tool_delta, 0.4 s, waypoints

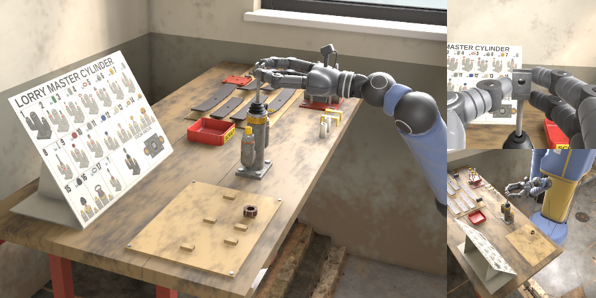R 105 372 1264, -92 -2 39, 39 1 92, 17, tips 0 -21 176, 15 19 178, -15 19 178. Base. Camera 629, 1 41 91, 100 -2 0

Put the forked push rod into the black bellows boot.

R489500499500500500485t500509497i500493497m500494498
